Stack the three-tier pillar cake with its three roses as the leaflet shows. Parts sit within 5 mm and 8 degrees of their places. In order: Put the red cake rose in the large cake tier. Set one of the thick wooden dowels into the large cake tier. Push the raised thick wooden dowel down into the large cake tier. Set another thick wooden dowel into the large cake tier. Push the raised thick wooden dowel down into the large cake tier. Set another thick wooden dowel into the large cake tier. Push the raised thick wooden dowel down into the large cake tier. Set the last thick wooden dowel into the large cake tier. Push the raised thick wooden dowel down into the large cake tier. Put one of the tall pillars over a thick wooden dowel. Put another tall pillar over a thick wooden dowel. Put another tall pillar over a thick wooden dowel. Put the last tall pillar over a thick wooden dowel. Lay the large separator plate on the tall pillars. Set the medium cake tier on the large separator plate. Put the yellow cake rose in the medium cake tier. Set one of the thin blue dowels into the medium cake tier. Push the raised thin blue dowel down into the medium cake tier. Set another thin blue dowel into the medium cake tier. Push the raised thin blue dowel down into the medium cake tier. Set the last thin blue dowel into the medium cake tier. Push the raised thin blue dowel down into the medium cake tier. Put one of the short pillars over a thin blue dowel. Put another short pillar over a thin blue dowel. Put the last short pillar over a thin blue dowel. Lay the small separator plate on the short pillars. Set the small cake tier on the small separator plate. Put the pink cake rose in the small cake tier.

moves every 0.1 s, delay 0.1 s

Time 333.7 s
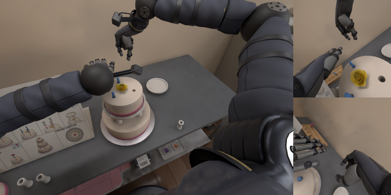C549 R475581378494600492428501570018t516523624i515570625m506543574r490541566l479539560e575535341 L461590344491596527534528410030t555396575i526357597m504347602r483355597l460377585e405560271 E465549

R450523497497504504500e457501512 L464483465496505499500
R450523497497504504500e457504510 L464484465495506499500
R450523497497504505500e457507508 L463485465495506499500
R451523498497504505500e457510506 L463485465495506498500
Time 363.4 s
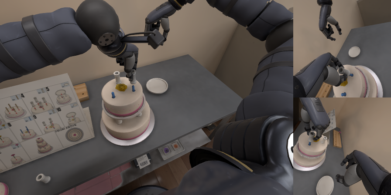C549 R510565380500600500400500508019t515523624i515570625m506544574r490540566l478539560e592541333 L488574338499600500479500402007t515467624i516436625m507455563r490458556l478459551e413535274 E465549

L500500500
hold
hold
hold
L499505499e499498499
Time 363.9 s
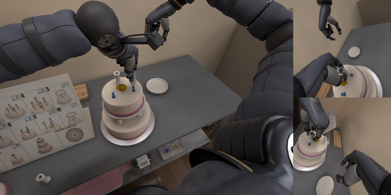C549 R510565380500600500400500508019t515523624i515570625m506544574r490540566l478539560e592541333 L489574338500600500479500402007t515467624i516436625m507455563r490458556l478459551e413536274 E465549

L499510499501500500500e497495497
L499514499e498494497
L499516500e499499499
L500517500
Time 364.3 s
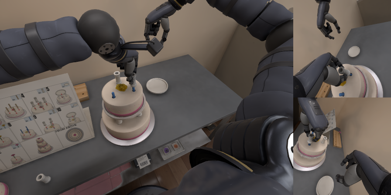C549 R510565380500600500400500508019t515523624i515570625m506544574r490540566l478539560e592541333 L488578338500600501479501402007t515467624i516436625m507455563r490458556l478459551e413534273 E465549

L500516500
L500510499
hold
hold
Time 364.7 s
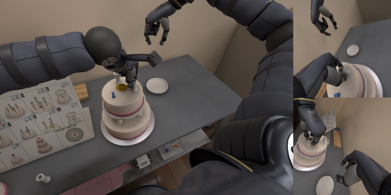C549 R510565380500600500400500508019t515523624i515570625m506544574r490540566l478539560e592541333 L488584338500600501479501402007t515467624i516436625m507455563r490458556l478459551e412536273 E465549

L500500500
Lt500492498i501508498r500499500
Lt500497499i500503499
L500499500t500501500i500499500r500501500
L500498500t500502500i500498500r500501500
